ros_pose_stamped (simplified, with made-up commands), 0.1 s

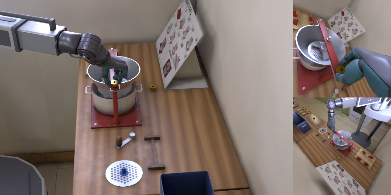R 643 -259 200, 0 0 -100, 84 54 0, 23, tips 14 27 123, 24 65 123, 7 67 124, -9 31 78, -18 32 70. Base. Camera 461 -1678 1142, 17 80 -58, 98 -21 0
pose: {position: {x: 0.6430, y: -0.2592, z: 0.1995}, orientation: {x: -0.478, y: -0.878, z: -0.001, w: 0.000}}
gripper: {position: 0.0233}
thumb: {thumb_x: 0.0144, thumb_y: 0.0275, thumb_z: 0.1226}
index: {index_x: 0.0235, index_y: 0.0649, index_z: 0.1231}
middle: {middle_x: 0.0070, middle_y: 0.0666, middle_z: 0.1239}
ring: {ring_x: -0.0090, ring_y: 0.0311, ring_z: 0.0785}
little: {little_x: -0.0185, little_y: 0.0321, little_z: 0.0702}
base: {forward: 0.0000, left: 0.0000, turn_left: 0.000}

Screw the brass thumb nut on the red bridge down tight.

pose: {position: {x: 0.6430, y: -0.2585, z: 0.1986}, orientation: {x: -0.653, y: -0.757, z: -0.001, w: 0.000}}
gripper: {position: 0.0065}
thumb: {thumb_x: 0.0174, thumb_y: 0.0455, thumb_z: 0.1156}
index: {index_x: 0.0225, index_y: 0.0569, index_z: 0.1211}
middle: {middle_x: 0.0060, middle_y: 0.0556, middle_z: 0.1189}
ring: {ring_x: -0.0090, ring_y: 0.0301, ring_z: 0.0745}
little: {little_x: -0.0175, little_y: 0.0321, little_z: 0.0672}
base: {forward: 0.0002, left: -0.0001, turn_left: 0.000}
